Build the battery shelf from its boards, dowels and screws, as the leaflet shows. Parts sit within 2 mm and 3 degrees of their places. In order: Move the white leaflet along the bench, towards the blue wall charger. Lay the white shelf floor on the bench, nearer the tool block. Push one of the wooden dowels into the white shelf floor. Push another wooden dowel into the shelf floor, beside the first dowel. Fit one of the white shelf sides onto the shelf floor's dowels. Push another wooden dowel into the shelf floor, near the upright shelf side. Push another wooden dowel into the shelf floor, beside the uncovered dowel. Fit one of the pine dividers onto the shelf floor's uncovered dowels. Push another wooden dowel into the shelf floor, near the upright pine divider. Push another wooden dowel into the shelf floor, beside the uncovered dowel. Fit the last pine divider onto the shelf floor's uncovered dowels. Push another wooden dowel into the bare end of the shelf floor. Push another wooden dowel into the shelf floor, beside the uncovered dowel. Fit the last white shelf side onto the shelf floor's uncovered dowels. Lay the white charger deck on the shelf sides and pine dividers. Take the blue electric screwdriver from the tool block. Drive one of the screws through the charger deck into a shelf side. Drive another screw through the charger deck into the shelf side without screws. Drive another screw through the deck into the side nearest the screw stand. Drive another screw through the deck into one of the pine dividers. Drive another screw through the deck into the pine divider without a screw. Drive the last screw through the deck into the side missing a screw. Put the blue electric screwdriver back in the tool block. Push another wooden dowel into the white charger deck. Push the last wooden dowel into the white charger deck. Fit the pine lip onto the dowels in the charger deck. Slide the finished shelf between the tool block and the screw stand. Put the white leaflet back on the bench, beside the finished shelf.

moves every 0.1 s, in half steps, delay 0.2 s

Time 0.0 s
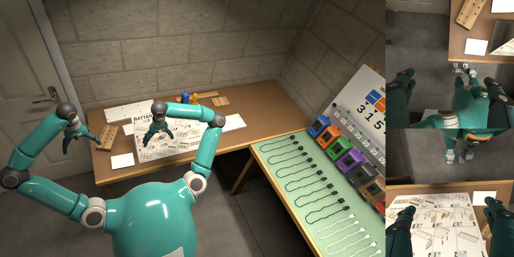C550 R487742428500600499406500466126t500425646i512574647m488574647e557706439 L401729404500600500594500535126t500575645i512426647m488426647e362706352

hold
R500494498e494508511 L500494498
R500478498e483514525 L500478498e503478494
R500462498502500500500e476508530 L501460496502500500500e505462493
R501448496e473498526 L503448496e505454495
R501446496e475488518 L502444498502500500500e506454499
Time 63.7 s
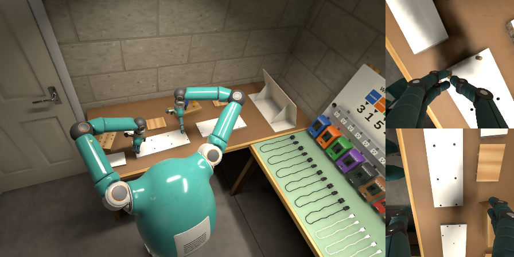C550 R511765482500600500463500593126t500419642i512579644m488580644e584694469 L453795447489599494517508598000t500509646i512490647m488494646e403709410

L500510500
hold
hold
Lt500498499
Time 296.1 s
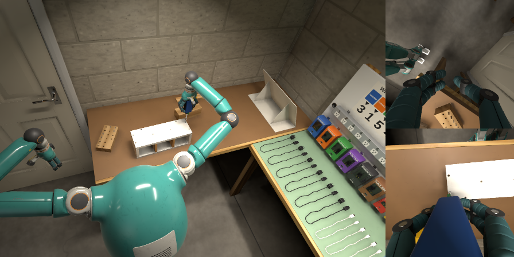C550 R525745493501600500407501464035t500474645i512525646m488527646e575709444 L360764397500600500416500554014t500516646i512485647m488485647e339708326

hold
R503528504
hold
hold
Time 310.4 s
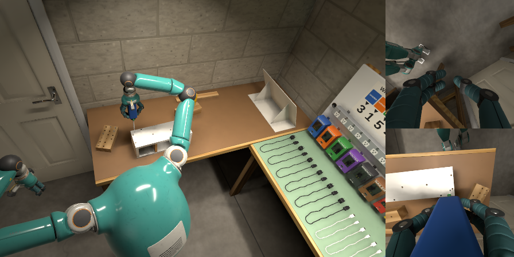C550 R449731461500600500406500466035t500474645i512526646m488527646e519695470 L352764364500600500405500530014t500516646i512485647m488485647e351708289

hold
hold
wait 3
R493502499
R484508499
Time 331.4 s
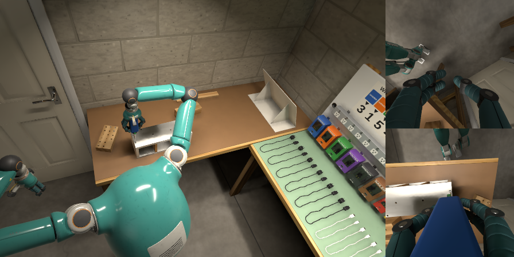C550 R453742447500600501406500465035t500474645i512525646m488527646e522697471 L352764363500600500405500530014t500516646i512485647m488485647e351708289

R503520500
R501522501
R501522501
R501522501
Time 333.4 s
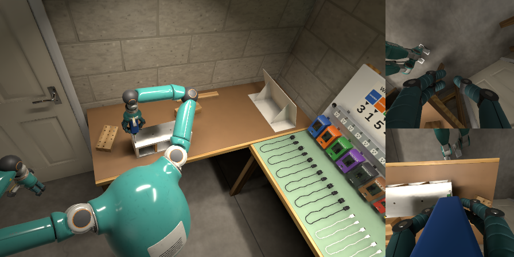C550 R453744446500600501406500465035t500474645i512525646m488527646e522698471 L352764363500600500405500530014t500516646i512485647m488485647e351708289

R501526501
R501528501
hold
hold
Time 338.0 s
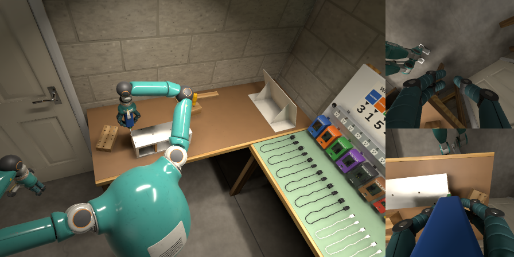C550 R441739457501600499406500466035t500474645i512526646m488527646e512697472 L352764364499600500405499530014t500516646i512485647m488485647e351709289

R431534564
R429544562
R429546562503500500500
R429546562e435524497
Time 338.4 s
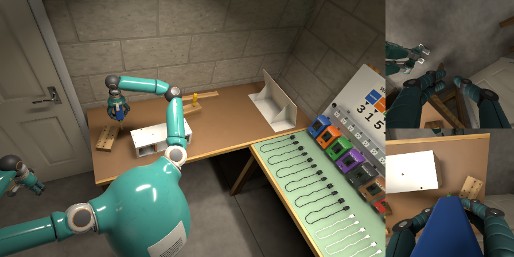C550 R426745471501600499406500466035t500474645i512526646m488527646e498701473 L352764364499600500405499530014t500516646i512485647m488485647e351709289

R432546559e434524493
R435542557e435526489
R439542555
R455530540
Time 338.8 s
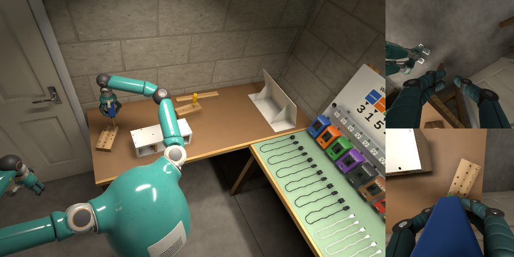C550 R411755484501600499406501467035t500474645i512526646m488527646e483707472 L352764364500600500405500530014t500516646i512485647m488485647e351709289

R475526523
R489510508
R497502503
hold
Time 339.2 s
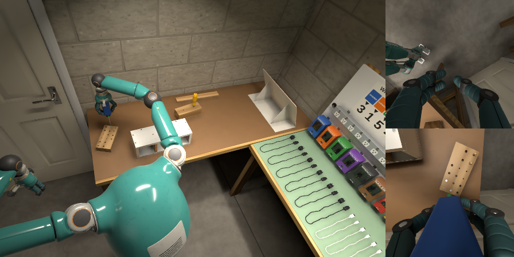C550 R404760490501600499406501467035t500474645i512526646m488527646e475711470 L352764364500600500405500530014t500516646i512485647m488485647e351709289

hold
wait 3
R500508494
R500518492
R500522494
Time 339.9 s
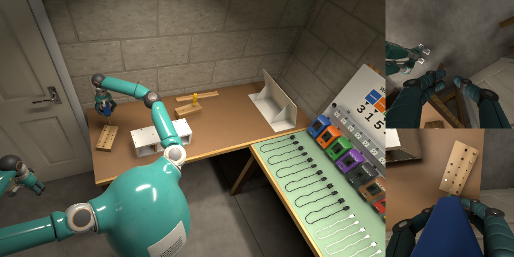C550 R404761489500600500406500466035t500474645i512526646m488527646e475711470 L352764364500600500405500530014t500516646i512485647m488485647e351709289

R499516499
R499514499
R499514499
R500516500
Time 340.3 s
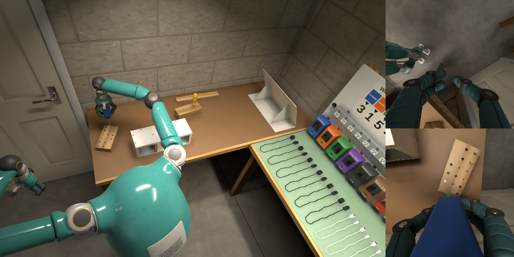C550 R404764489500600500406500467035t500474645i512525646m488527646e476712471 L352764364500600500405500530014t500516646i512485647m488485647e351708289

hold
hold
hold
hold
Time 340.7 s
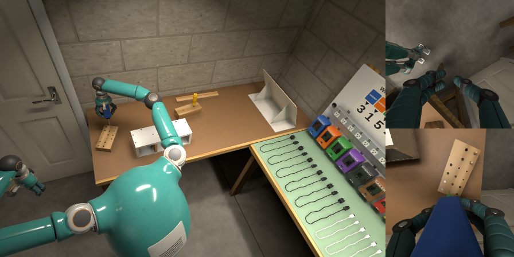C550 R404764488500600500406500467035t500474645i512525646m488527646e476713471 L352764363500600500405500530014t500516646i512485647m488485647e351708289

R501502501
R501492501
R500480500
R500466500
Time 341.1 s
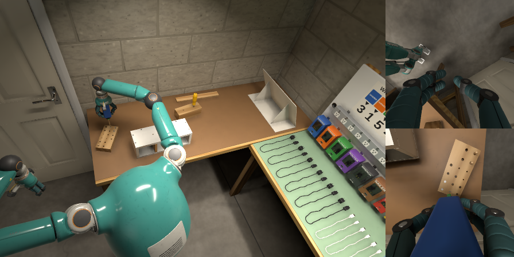C550 R404764489501600499406501467035t500474645i512526646m488527646e476713471 L352765364500600500405500530014t500516646i512485647m488485647e351709289

R499456499
R499450499
R500446500e493470484
R500444500
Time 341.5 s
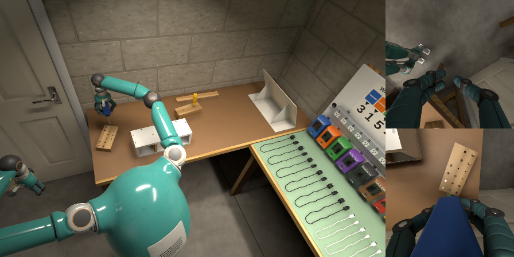C550 R404756489501600499406500466035t500474645i512526646m488527646e475709469 L352764364500600500405500530014t500516646i512485647m488485647e351709289

R501452499
R501468499
R500482500
hold
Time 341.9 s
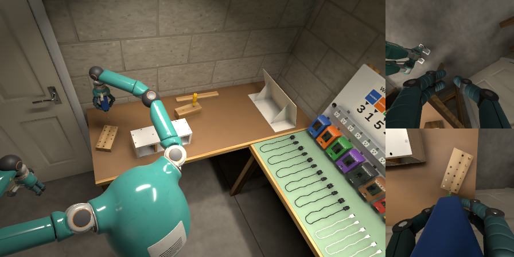C550 R404746489501600499406500466035t500474645i512526646m488527646e473705467 L352764364500600500405500530014t500516646i512485647m488485647e351708289

R500498500
hold
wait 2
B501498497
B503492491
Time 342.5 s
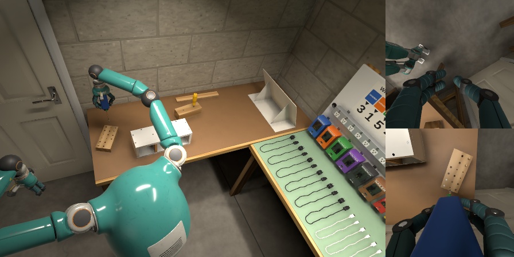C550 R404746489501600499406500466035t500474645i512526646m488527646e473704466 L352764364500600500405500530014t500516646i512485647m488485647e351708289

B506484481
B508476472
B510471467
B511469464
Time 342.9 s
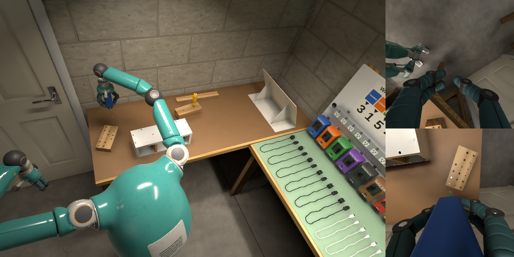C550 R411745495501600500405501470035t500474645i512526646m488527646e477704469 L355765372500600500406500533014t500516646i512485647m488485647e352709296

B510470465
B509474469
B507480477
B504488485
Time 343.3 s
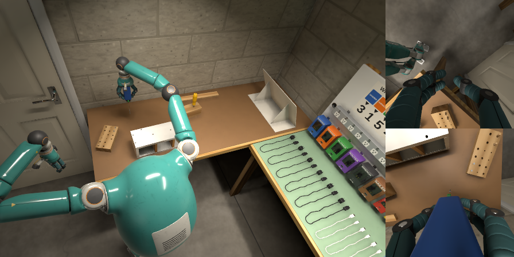C550 R437746515500600499402500481035t500474645i512526646m488527646e502704482 L367764399500600500410500544014t500516646i512485647m488485647e355708326

hold
hold
hold
hold
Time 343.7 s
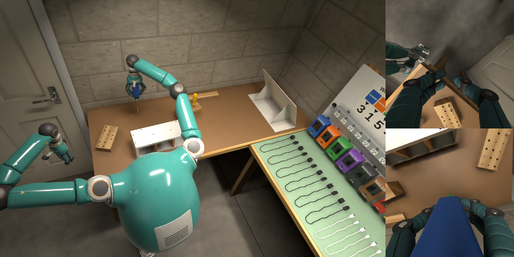C550 R443746518500600499401500484035t500474645i512526646m488527646e507704484 L370764405500600500411500546014t500516646i512485647m488485647e356708332

hold
hold
hold
hold
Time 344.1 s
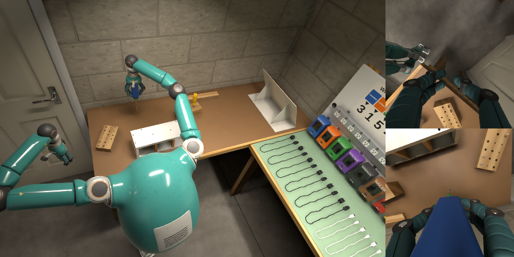C550 R443746518500600499401500484035t500474645i512526646m488527646e507704484 L370764405500600500411500546014t500516646i512485647m488485647e356708331

hold
hold
R513490482500498500500
R526478459500496500500
R540466438500494500500
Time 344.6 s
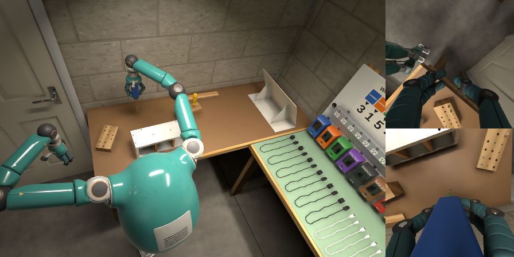C550 R443746518501600499401500484035t500474645i512526646m488527646e508704484 L370764404500600500411500546014t500516646i512485647m488485647e356708331

R551460423500492500500
R555458417499492502500e574472498
R554458418497492501500e570470490
R555458417497492501500e564474488
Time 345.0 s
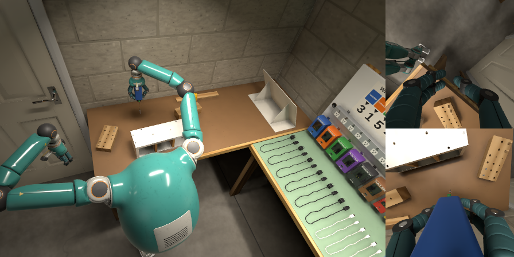C550 R453739504500600500402500479035t500474645i512526646m488527646e524699485 L370764404500600500411500546014t500516646i512485647m488485647e356708331

R555460417498492499500e560480488
R556470415498492499500e555482487
R558484413498492499500e556486485
R556498415497492501500e556490485
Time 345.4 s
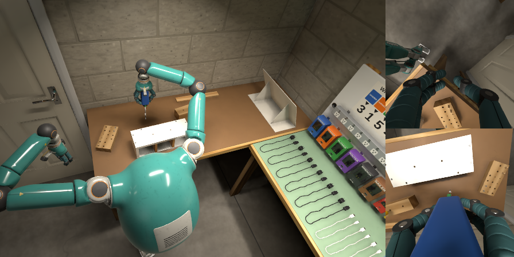C550 R465731486500600501404500473035t500474645i512526646m488527646e537694482 L370764404500600500411500546014t500516646i512485647m488485647e356708331

R552506422496492499500
R539506440498494499500
R523510463498496499500
R510504482
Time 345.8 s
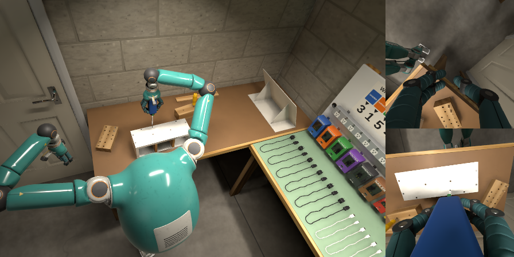C550 R477731469500600500406500467035t500474645i512526646m488527646e548693480 L370764404500600500411500546014t500516646i512485647m488485647e356708331

hold
hold
hold
hold
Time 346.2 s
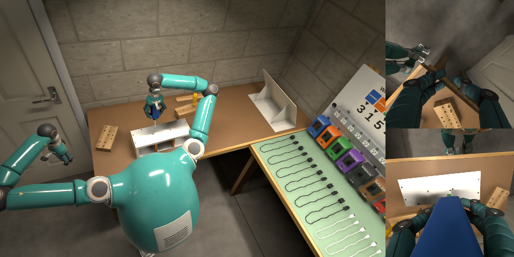C550 R479732466500600500406500466035t500474645i512526646m488527646e549693480 L370764404500600500411500546014t500516646i512485647m488485647e356708331

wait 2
R492504497
R486510493
R486512493
R491512496
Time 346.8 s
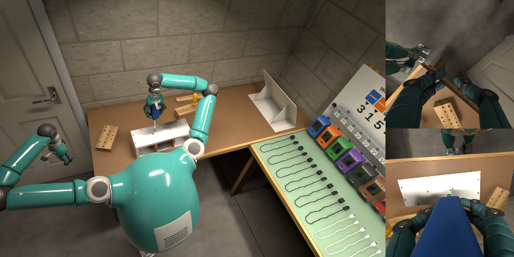C550 R478732465501600499406500466035t500474645i512526646m488527646e549693480 L370764404500600500411500546014t500516646i512485647m488485647e356708331

R496514499
R498516499
R500516500
R500514500
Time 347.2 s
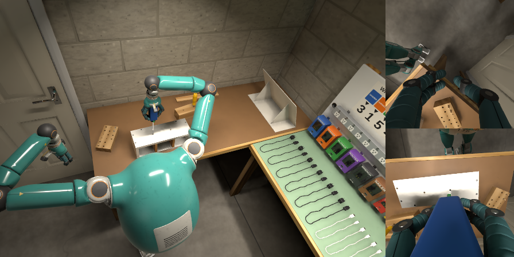C550 R476736464501600500406501466035t500474645i512526646m488527646e547694481 L370764404500600500411500546014t500516646i512485647m488485647e356708331

R500514500
R500512500
R500510500
R500510500
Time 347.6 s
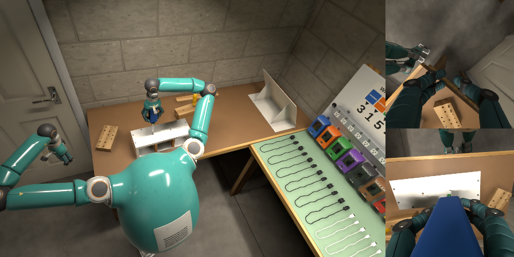C550 R476739464501600500406501466035t500474645i512526646m488527646e547695481 L370764404500600500411500546014t500516646i512485647m488485647e356708331

R500512500
hold
R502514501
hold
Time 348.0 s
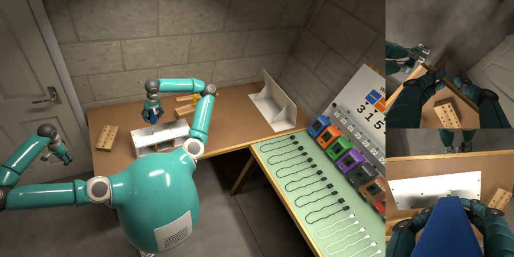C550 R476740464500600500406500466035t500474645i512525646m488527646e547695481 L370764404500600500411500546014t500516646i512485647m488485647e356708331

hold
hold
hold
R500514500498500499500
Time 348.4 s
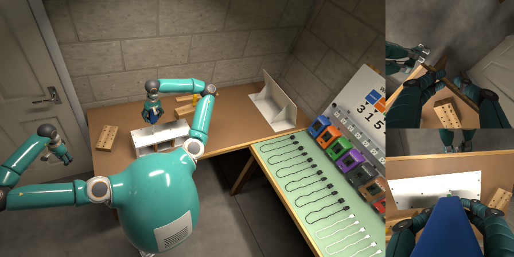C550 R476740464500600500406500466035t500474645i512525646m488527646e547696482 L370765404500600500411500546014t500516646i512485647m488485647e356708331

hold
R501516498
hold
R500518500
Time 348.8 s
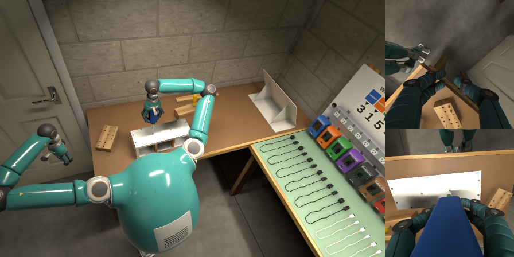C550 R476741464500600500406500466035t500474645i512525646m488527646e547696482 L370764404500600500411500546014t500516646i512485647m488485647e356708331

R500520500
hold
R502522501
R502522501
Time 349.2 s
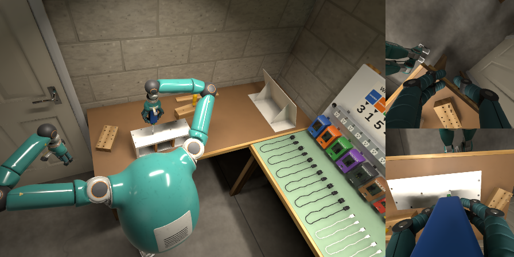C550 R476741464500600501406500466035t500474645i512525646m488527646e547696482 L370764404500600500411500546014t500516646i512485647m488485647e356708331

R502522501e503502499
hold
R500522500
hold
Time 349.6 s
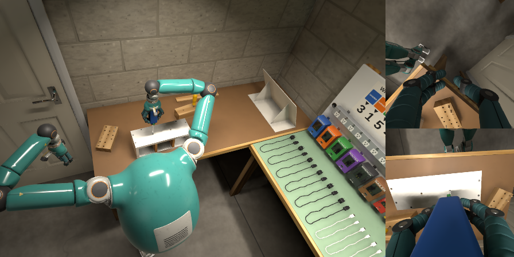C550 R476741464500600501406500466035t500474645i512525646m488527646e547695481 L370765404500600500411500546014t500516646i512485647m488485647e356709331

hold
hold
hold
R502520501
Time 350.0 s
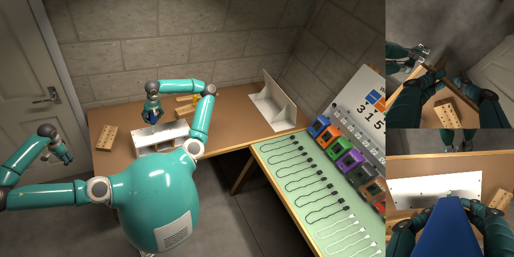C550 R476742464500600501406500465035t500474645i512525646m488527646e547695481 L370764404500600500411500546014t500516646i512485647m488485647e356709331

hold
R502520501
R500522500
R500522500
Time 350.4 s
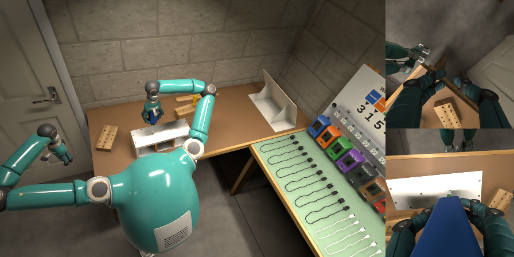C550 R476742464500600501406500465035t500474645i512525646m488527646e547696481 L370764404500600500411500546014t500516646i512485647m488485647e356709331

R502524501
R502524501
hold
R500526500
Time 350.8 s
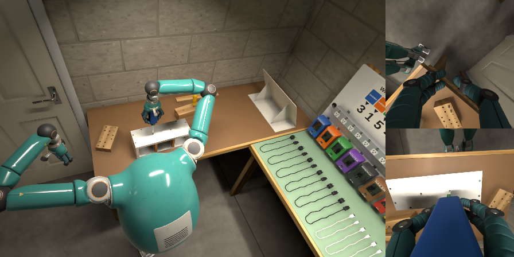C550 R476742464500600501406500465035t500474645i512525646m488527646e547696481 L370764404500600500411500546014t500516646i512485647m488485647e356709331

hold
R502526501
R502528501
hold
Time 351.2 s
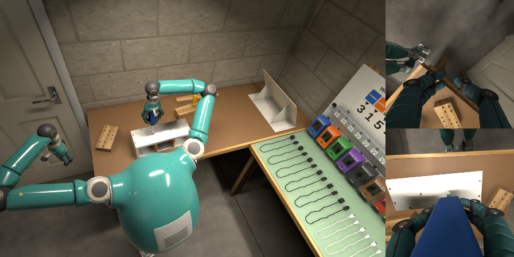C550 R476743464500600501406500465035t500474645i512525646m488527646e547696482 L370764404500600500411500546014t500516646i512485647m488485647e356709331

R502528501
hold
hold
hold
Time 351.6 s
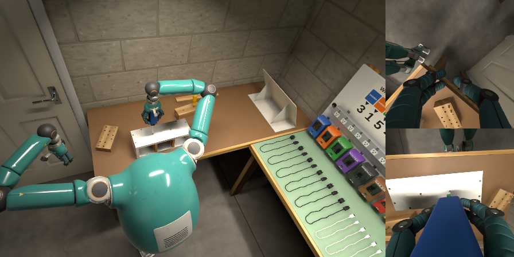C550 R476743464500600501406500465035t500474645i512525646m488527646e547696482 L370764404500600500411500546014t500516646i512485647m488485647e356709331

hold
hold
R502526501
hold
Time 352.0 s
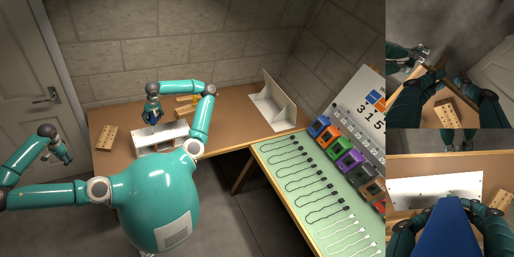C550 R476744464500600501406500465035t500474645i512525646m488527646e548696482 L370764404500600500411500546014t500516646i512485647m488485647e356709331

R502526501
hold
R502526501
hold
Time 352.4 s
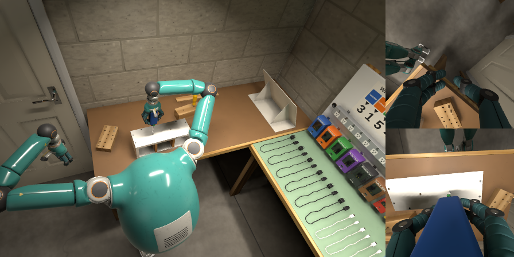C550 R476744464500600501406500465035t500474645i512525646m488527646e548696482 L370764404500600500411500546014t500516646i512485647m488485647e356709331

R500526500
R500528500
hold
hold
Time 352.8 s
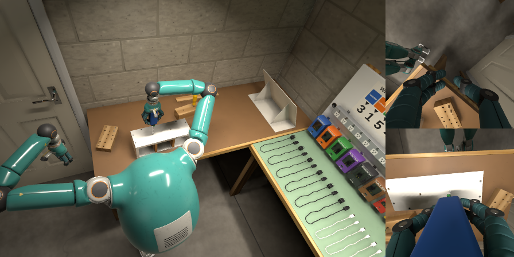C550 R476744464500600501406500465035t500474645i512525646m488527646e547696482 L370764404500600500411500546014t500516646i512485647m488485647e356709331

R501528503
hold
R502528501
hold
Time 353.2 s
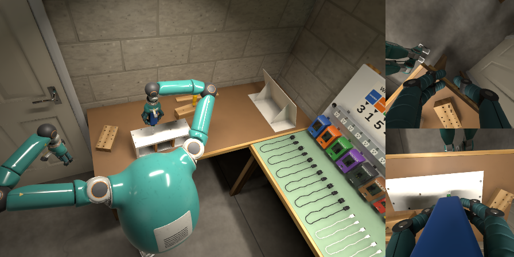C550 R476744464500600501406500465035t500474645i512525646m488527646e547697482 L370764404500600500411500546014t500516646i512485647m488485647e356709331

hold
hold
hold
hold
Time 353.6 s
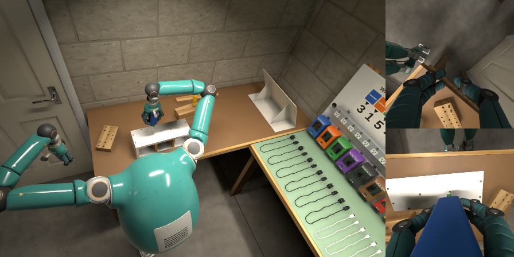C550 R476745464500600501406500465035t500474645i512525646m488527646e547697482 L370764404500600500411500546014t500516646i512485647m488485647e356709331

R502526501
hold
R502526501
hold
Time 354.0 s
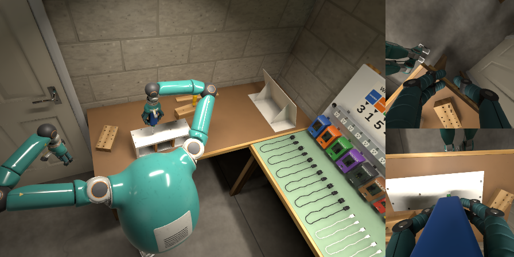C550 R476745464500600501407500465035t500474645i512525646m488527646e547697482 L370764404500600500411500546014t500516646i512485647m488485647e356709331

R502526501
R502528501
hold
hold
